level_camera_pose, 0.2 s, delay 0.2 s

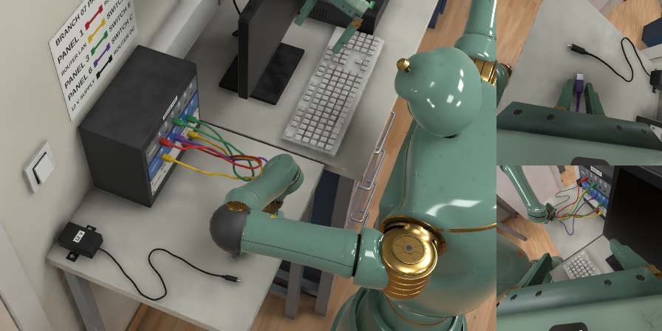R 173 1219 1260, -55 67 -50, -67 0 74, 110. L -9 1504 863, -47 77 -43, -88 -38 30, 22. Base. Camera 1526, 1 81 59, 100 -1 0
R543805565445567450433500574110 L498876466453577457412462530022 B500500500

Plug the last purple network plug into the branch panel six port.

L498876466453577457412462530000
